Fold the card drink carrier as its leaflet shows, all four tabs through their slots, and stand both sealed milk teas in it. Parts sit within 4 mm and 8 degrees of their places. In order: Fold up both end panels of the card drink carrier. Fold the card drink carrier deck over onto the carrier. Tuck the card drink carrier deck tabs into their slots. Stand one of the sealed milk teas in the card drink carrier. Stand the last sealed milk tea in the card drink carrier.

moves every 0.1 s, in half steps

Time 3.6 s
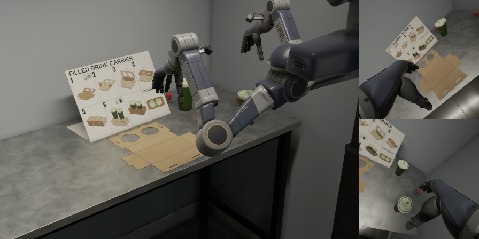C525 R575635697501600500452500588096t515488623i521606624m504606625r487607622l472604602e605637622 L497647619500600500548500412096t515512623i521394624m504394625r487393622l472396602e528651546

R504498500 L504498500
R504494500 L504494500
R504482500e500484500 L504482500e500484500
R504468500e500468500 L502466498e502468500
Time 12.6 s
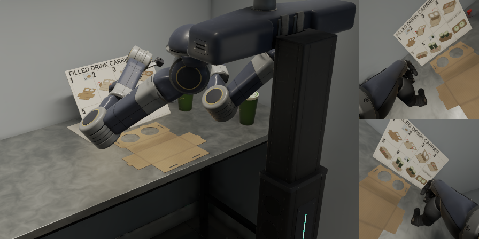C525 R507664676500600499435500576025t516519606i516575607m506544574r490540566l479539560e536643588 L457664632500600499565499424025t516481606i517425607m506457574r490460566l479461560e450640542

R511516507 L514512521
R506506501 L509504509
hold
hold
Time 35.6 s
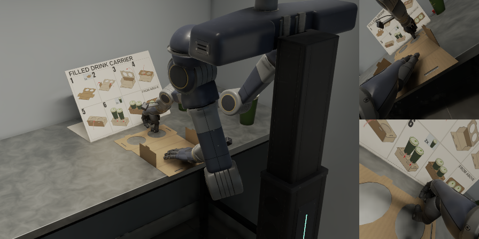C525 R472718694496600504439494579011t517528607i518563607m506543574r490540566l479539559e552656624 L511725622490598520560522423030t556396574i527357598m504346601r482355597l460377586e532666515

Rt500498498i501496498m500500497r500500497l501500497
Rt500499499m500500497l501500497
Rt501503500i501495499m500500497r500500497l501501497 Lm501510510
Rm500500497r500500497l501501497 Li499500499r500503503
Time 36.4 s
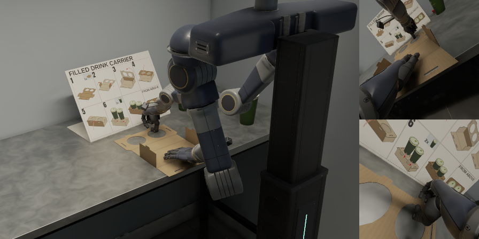C525 R472718694496600504439494579010t517528606i518562608m506543566r490540559l479540553e552656624 L511725622490598519560522423030t556396574i527357597m504346601r482355598l460377586e532666515

R502502500
R502496500504500502500m500501498l500501499 Lm502511511
R502490500509500505500m500501498r500501499
R504476498517500512500t499501498i500494497l500501499 Lm502512511
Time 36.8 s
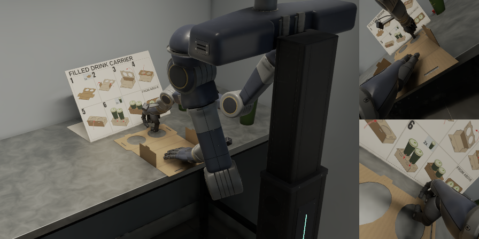C525 R472716694494599509439489579011t518528606i519562608m506544564r490541557l479541552e553658623 L511725623490598520560522423030t556396574i527357597m504346601r482355598l460377586e532666515

R506462495524500520500t499500499m500501499r499501499
R509456491528500521500t500501499r499501499 Lm501512512
R511454489529500523500t500502499i501494497l500501500 Lm501512512
R512452485529500523500t500503499r500501499 Lm501513513
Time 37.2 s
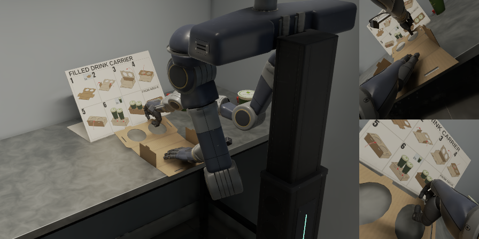C525 R473706693477593529443463574012t517527606i518562608m506545563r490542556l478542551e563665615 L511725623490598520560522423030t556396574i527357597m504346601r483355598l460377586e532666515

R514450480528500521500i501493497 Lm501512512
R518448476526500519500
R521446472524500518500t500502498
R525446467524500518500
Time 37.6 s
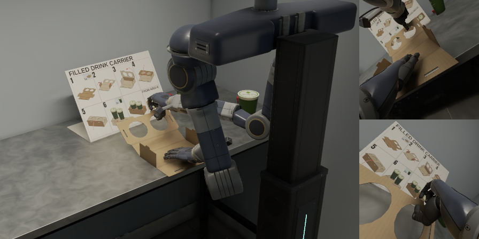C525 R477694688464581546450442564009t517528606i518560607m506545563r490543556l478542551e573670607 L511725623490597520560522423030t556396574i527357597m504346601r482355598l460377586e532666515

R527452465522500516500 Lm501512512
R518470478513500511500t500504499i500499500
Rt500503500i499506502m500499508r500498507l501498506 Lm501513513
R500500500 Lr499502502
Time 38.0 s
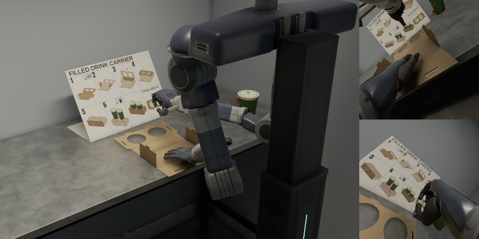C525 R479688685459575553454433559005t517532605i518559607m506544567r490541560l479541554e581672604 L511725623490598520560522423030t556396574i527357597m504346601r482356598l460377586e532666515

Rt500500501m500499506
R500502502498500498500t500496501i499505500m500500502r500500502
R495516509489502491500t499488501i498513500m500500502r500500502l500500502
R490528515480502484500t499489501m500500502r500500502
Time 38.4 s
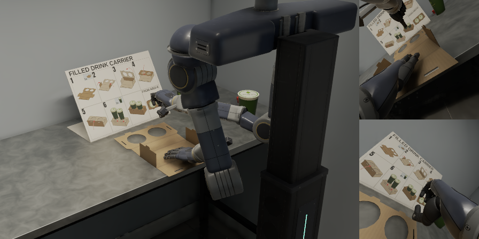C525 R479691686463579548452439563018t517525606i517570608m506544572r490541564l479540558e579671605 L511725623490597520560522423030t556396574i527357597m504346602r482356598l460377586e532666515

R488534517476500482500t499491502m500500503r500500502
R488536517474500481500t500497500l500499501 Lm502513513r500501502
R488536517474500481500r500499501
R488534517476498480500
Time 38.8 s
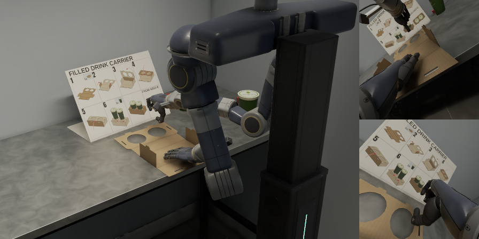C525 R476700689476592532444460573025t517519607i516575607m506544574r490540566l478539559e570669609 L511725622490597520560522423030t556396574i527357597m504346602r482355598l460377586e532666515

R488534517476498480500 Lm502513512r500501501
R486536518474500483500
R486536518474502483500 Lr500501500
R490534519476500482500 Lm502513513
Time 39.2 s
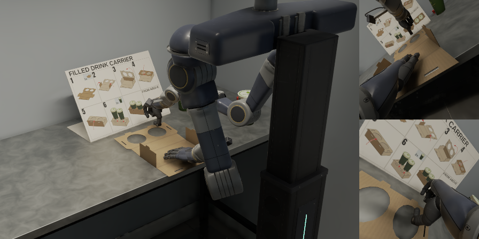C525 R473708692489599514440483578025t517520606i516575607m506544574r490540566l478539559e559663617 L511725623490597520560522423030t556396574i527357597m505346601r482355597l460377586e532666515

R491526515480500486500 Lr500502501
R495518509487500489500 Lr500502502
R498510504493500495500 Lm501514513r500501502
R498504502498500498500
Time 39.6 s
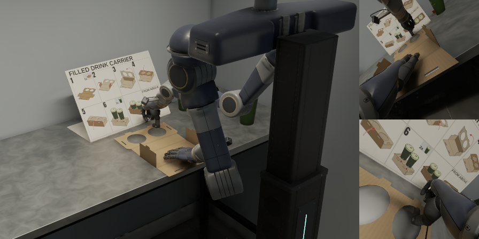C525 R473712694496600505439494579025t517520606i516575607m506544574r490540566l478539559e553657623 L511725623490597520560522423030t556396574i527357597m505346602r482355597l460377586e532666514

Lr500502503
R500498500500500500500 Lr500502502
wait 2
R502516500
R502532500
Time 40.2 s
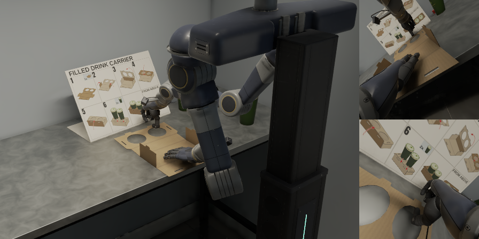C525 R472713694496600505439494579025t517520606i516575607m506544574r490540566l478539559e552657623 L511725623490597520560522423029t556396574i527357597m505347602r482356598l460377586e532666515

R502532500
R500522500 Lr500501501
hold
R504506498
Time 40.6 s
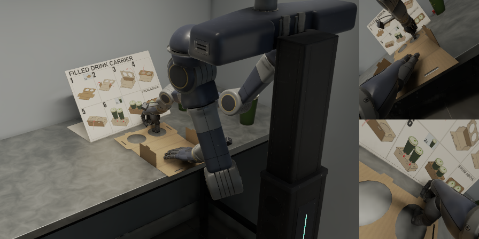C525 R472718694496600505439494579025t516520606i516575607m506544574r490540566l478539559e552656624 L511725623490597520560522423029t556396574i527357597m505347602r482355597l460377586e532666515

Lm501514513
Rt500499501
Rt500503501i500496500
Rt501511500i501488500
Ri501488500
R502506498t501508500i500495500
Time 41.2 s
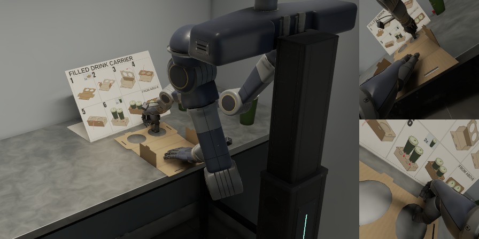C525 R473718694496600504439494579012t517527606i517565608m506544574r490540566l478539559e552656624 L511725623490597520560522423029t556396574i527357597m505347602r482355597l460377586e532666515

Rt500498501
Rt500496500i500499499m500500499r500500499l501500499
Rt501498500i501496498m500500497r500500497l501500497
Rt501501500i501495498
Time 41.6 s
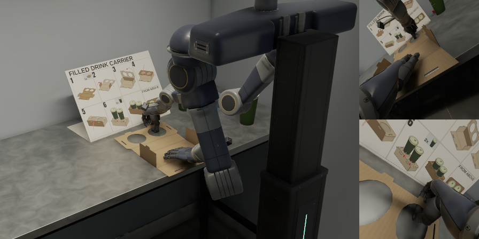C525 R472718694496600505439494579012t517526605i518563607m506544573r490540565l479539558e552656624 L511725623490597520560522423029t556396574i527357597m505347602r482355597l460377586e532666515

Rt501503500i501494499m500500497r500500497l501500497 Lm501514514
Rt501505499i501495499m500500497r500500497
Rt501505499i501495499m500500497l501501498 Lr499500501
Rt500505499i500496499m500500497r500500497l500500498
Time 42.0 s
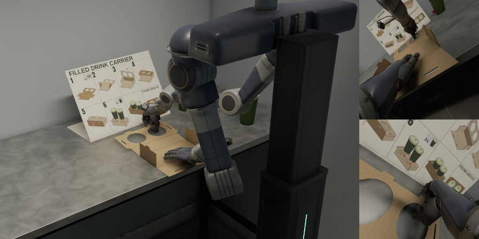C525 R473718694497600504439494579004t518531604i519556605m506544569r490540561l479539555e552656624 L511725623490597520560522423030t556396574i527357597m504346602r482355597l460377586e532666515

Rt500501501i499505503m500500503r500500502l500500502 Lm501513513
R500500500t500501501i499507503 Lr500503504
Rt500500502i499506502m500500505r500499503 Lm501514513r500504505
R502500500t500500502m500500505r500500502l500500502
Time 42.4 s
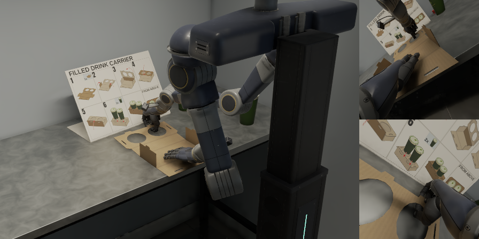C525 R473718694496600505439494579005t518533605i518561608m507543571r490539563l479539557e552656624 L511725622490597520560522423030t556396574i527357597m504346602r482355598l460377586e532666515

Rt500500502m499501506r500500502 Lr500501500
Rt500499502m499501506l500500502
R500500500r500501501l500500502 L500500500500500500500r500499499
Rr500501501 Lr500499498
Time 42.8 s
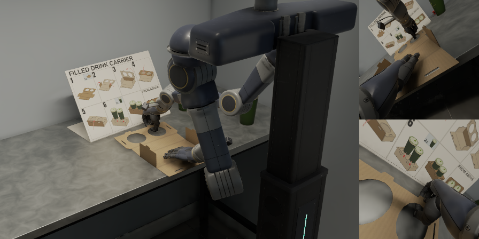C525 R472718694496600505439494579006t518532607i518562608m506543576r490540565l479539559e552656624 L510724623488597521560524424028t556396574i527357597m505350605r482357600l460377586e533666514

Lm500510509r500500499
Rm500501502
Rt500500499 Lr500501500
R504504498m500501501 Lm499508507r500496495
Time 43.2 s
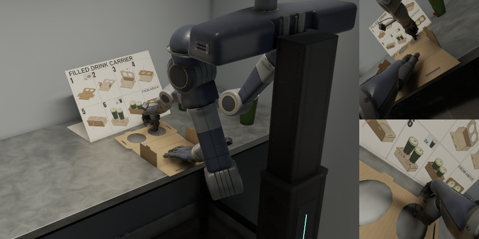C525 R472718694496600505439494579006t517532607i518562608m506544576r490540566l479539560e552656624 L510724623488597522560524423027t556396574i527357597m505351607r482359603l460377586e533666514

R504506498 Lm499507506r500495494
R506504497500500500500m500501500 L503510494493500495500m499506506r500495493
R506498497504500504500t500501500 L507520487487500491500m499505505r500497495
R506486495511500509500m501500500 L507524487485500490500m500505505r500501500
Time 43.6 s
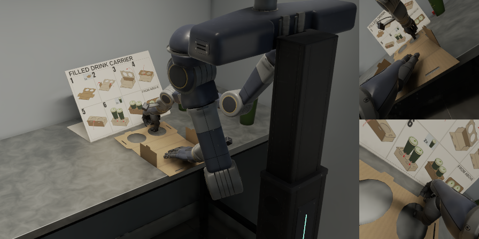C525 R473718694495600506439492579007t518532607i518562608m506544576r490540566l479539560e553658623 L511725623490598520560522423029t556396574i527357597m505347602r483356599l460377586e532666514

R506472495520500514500t500501499 L505522489487500491500r500499498
R505460493524500520500m500499499 Li500501501r499499499
R507456491528500521500m500499499 Li500499500r499500499
R509452489531500523500 Lr499500500
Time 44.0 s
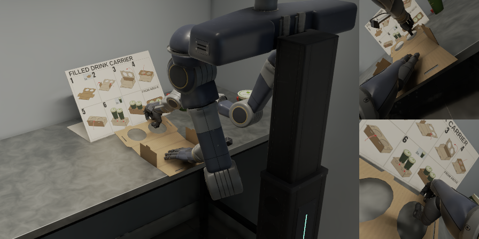C525 R474710693482596524442471576005t518533606i518562608m506544575r490540566l479539560e562664616 L511726622490598518559520422031t556396574i527356595m504344599r482353595l460377586e532666515

R510450485531500523500m500500499 Li500501502m500512512r500500499
R514450480526500521500 Li500501501m500513513r500503502
R518448476524500518500
R521446472524500518500 Li501501501m500512513
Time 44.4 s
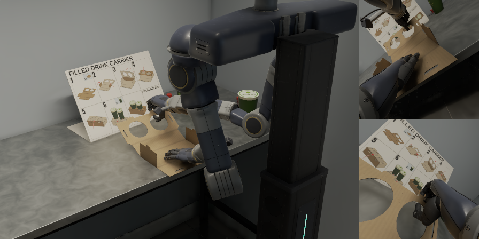C525 R476698690468585542448447567006t518532606i518562608m507544574r490540566l479539560e572670608 L511726622490598518559520422032t556396574i527355595m504344598r482353594l460377586e532666515

R527446465522500518500t499500500 Li501502502r500504504
R523456469518500514500 Li500502503m500512513r500504505
R510478485 Li500503503m500513514
R502494498502500502500 Lm500514514r500504505
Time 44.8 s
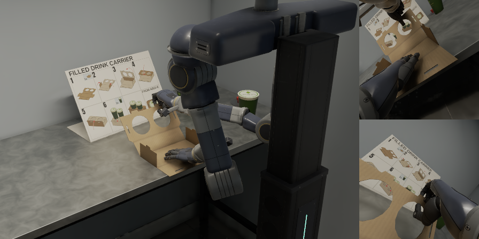C525 R480689684460575552454434560007t517531607i518562608m507544574r490540566l479539560e581672604 L511725622490598518559520422031t556396574i527356596m504344599r482354595l460377586e532666515

Rt500501499 Lm500515515r500504505
Lm500515515r500504505
Rt501500500i500501501 Li500502503m500515515r500502503
Rt501495507i499508510m499500505r500499504 Lr500503504
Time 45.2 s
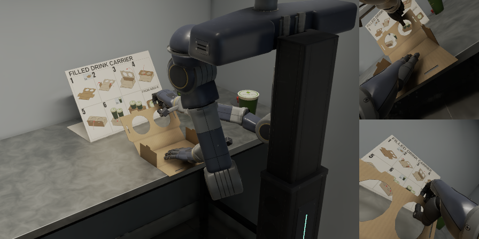C525 R480689685459575552454434559007t517531607i518562608m507544574r490540566l479539560e581672604 L511725622490598518559521422030t556396574i527356597m504345600r482355596l460377586e532666515

Rt500481516i499524517m498508529r499500523l502496510 Lm500516516r500504505
Rt498466516i499535514m497536548r497523549l499507535 Li500502502
Rt500468509i504532505m498559541r497552550l495538547 Li500501501
Rt499477500m500552519r498562529l491564530 Li500501501m500517516
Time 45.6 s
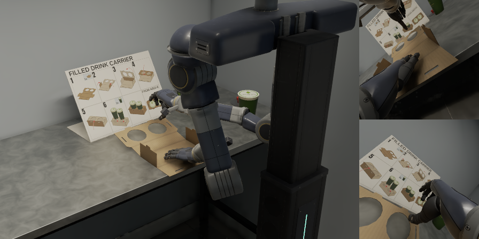C525 R480689685459575552454434559074t517499625i517599626m503577623r488561616l478547597e581672604 L511725622490598519559521422030t556396574i527357597m504345601r482355597l460377586e532666515

Rt498489498i504507499r500538507l494550509
Rm500510499r501515499l499526495
Rr500509498l500510495 Lm500517516
Rl500507496 Lr500504504
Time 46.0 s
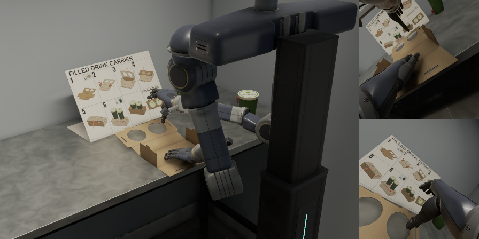C525 R480689685459575552454434559096t515488623i521604625m504606625r488602622l472600605e581672604 L511725622490598519559521422030t556396574i527357597m504346601r482355597l460377586e532666515

Lm500518516
R498502500496498496500t500507501i500493500m500492500r500492500l500495502 Lm500518517
R492504501489494487500i500494501m500499500r500493500l500498501
R486502499482490480500t500502501i500499500m500499500l500498501
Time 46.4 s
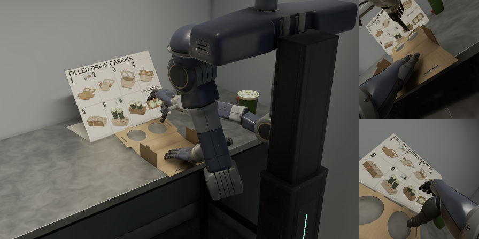C525 R479690685462579548450438561091t515494624i521598626m504602625r488600622l473596607e580672605 L511725622490598519559521422030t556396574i527357597m504346601r482355598l460377586e532666515

R484504498478486478500t500506500i500496500m500495500r500495500l499500500
R481506496477484476500i500496500m500495500 Li500501500
R482506498477486476500t500505500i500496500m500494500 Lm500518516
R482506498475486476500t500506501i500498500
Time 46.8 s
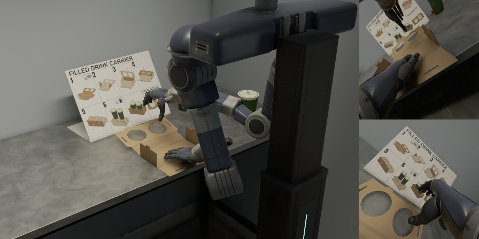C525 R476691683473591531435459564082t515499624i521595626m504598625r488595622l473593608e572669610 L511725622490598519559521422029t556396574i527358597m504346601r482356598l460377586e532666515

R482508498475486476500t500517501i500491501m500494500
R482510498477486476500t500499500i500500499m500498500 Lm500518516
R482512500477486476500i500502499 Li500499500
R482516500477486476500 Lm500519516
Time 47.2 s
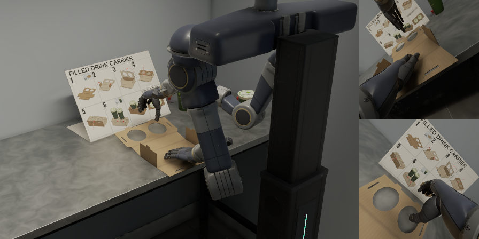C525 R472694682488599511423484561075t515503625i521592625m504594625r488595622l472593608e561664618 L511725622490598519559521422029t556396574i527357597m504346601r482356598l460377586e532666515

R480522502479486476500i500502500
R478528502479484476500 Lm500519517
R478538504481484474500
R482544502486488477500 Lm500519517
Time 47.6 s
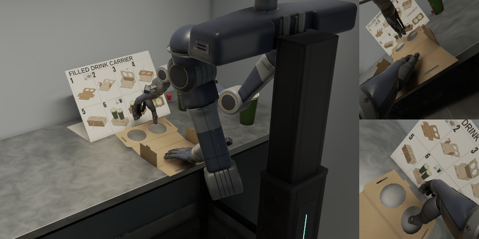C525 R468701682508600496415509552080t515500625i521595625m504594625r488595622l472594608e550653627 L511725622490598519559521422030t556396574i527357597m504346601r482356598l460377586e532666515

R494546499491494487500
R503542494
R512524485 Lr501503504
R518506478
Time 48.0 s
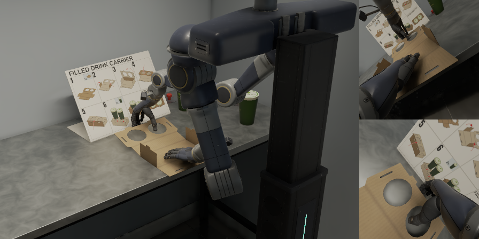C525 R469709681514599492415516549080t515500625i521595625m504594625r488595622l472594608e548651629 L511725622490598519559521422030t556396574i527357597m504346601r482355598l460377586e532666514

R518496478 Lr501503504
R514488480 Lm501520518r500503503
R510478485500500500500 Lr500502502
R510464485i501495501
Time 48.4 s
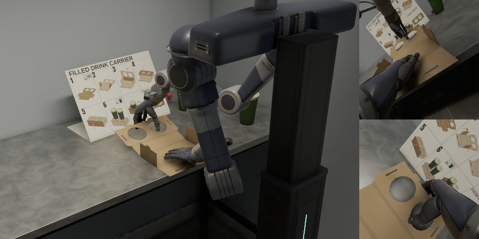C525 R471706678513599492415515550082t515500625i520599624m504594625r488595622l472594608e551655626 L511725622489598519559521422030t556396574i527357597m504346601r482355598l460377586e532666514

R514450480i501493502 Lm500520518r500502503
R519440474i501492502
R527436465500498500500l500502499e510514477 Lr500502502
R532438458500500502500i501493501
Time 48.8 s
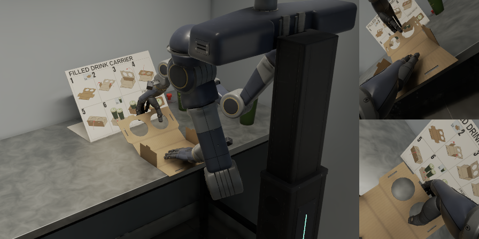C525 R475692673512599493414514550081t515499625i521596625m504594625r488595622l472594608e553658622 L511725622489598519559521422030t556396574i527357597m504346602r482355598l460377586e532666514

R537442448500506502500i501494501
R542446439502514500500i501495501
R543454433502518500500
R545462429500520500500
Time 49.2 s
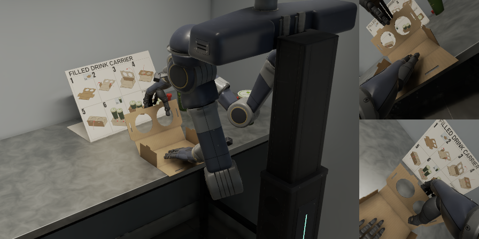C525 R483681660509599494419511558079t515499625i522592626m504594625r488595622l473593608e559663615 L511725622489598519559522422029t556396574i527357597m504347602r483356599l460377586e532666514

R549472425500522502500
R549482425500522502500i499500500 Lr500501500
R547492427500520498500 Lr500500499
R541502431498520496500i499501499 Lm500519516r500500499
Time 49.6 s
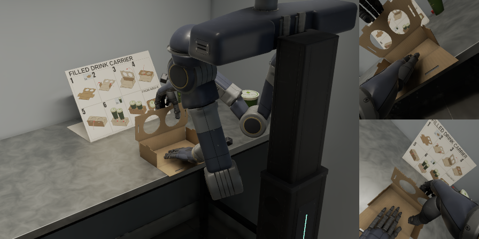C525 R494676644506600493429509570079t515499625i521592626m504594625r488595622l473593608e568668608 L511725622489598519559522422029t556396574i527357597m504347602r483356599l460377586e532666515

R534510440493520493500 Lr500500499
R529516451489518491500i500500499 Lr500500498
R526522459489510491500 Lr500499497
R523528467489502491500 Lr499498496
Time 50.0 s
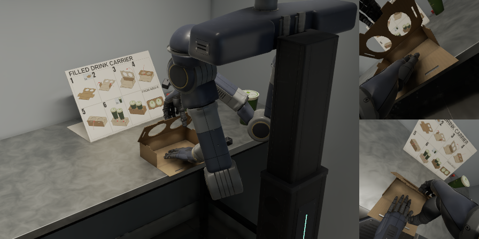C525 R501680633510599486440517578081t515499625i521595625m504596625r488595622l473593608e573670605 L511725622489598519559522422029t556396574i527357597m504347602r483356599l460377586e532666515

R519530472489500491500i501498501 Lr499497494
R518534478489500491500m500498501 Lr499497494
R514534484491500493500 Lr500497494
R511532489491500495500m501497500 Lr500497493
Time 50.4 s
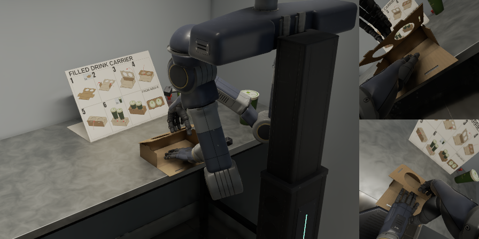C525 R505686628516597480441526576080t515499625i522593626m504596626r488595622l473593608e577671604 L511725622490598519559521422030t556396574i527357597m504346601r482354597l460377586e532666515

R505526491493500495500i499501500m500497500 Lr499496492
R504522496496500496500m500497500 Lr500499497
R502518496 Lm500521518r500502503
R502512498498500498500 Lr501505508
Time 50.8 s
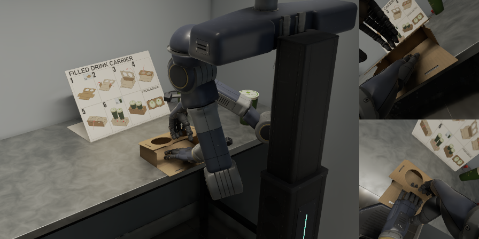C525 R506691626518595476442530575080t515499625i521594626m504594625r488595622l473593608e579671604 L511725622490598519559521422030t556396574i527356597m504346601r482352592l460377586e532666515

R502508498 Lr500502504
R500506500 Lm500521519r500502503
hold
R500502500
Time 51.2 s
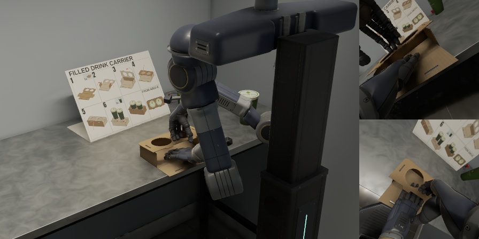C525 R506693626519595476442531575079t515499625i521594626m504593625r488595622l473593608e579671604 L511725622490598519559521422030t556396574i527356597m504346601r482355597l460377586e532666515

Ri501500500 Lm500522519
Rm501500500
Rm501501500
Lr500501502
R500502502m500501500 Lm500522519
hold
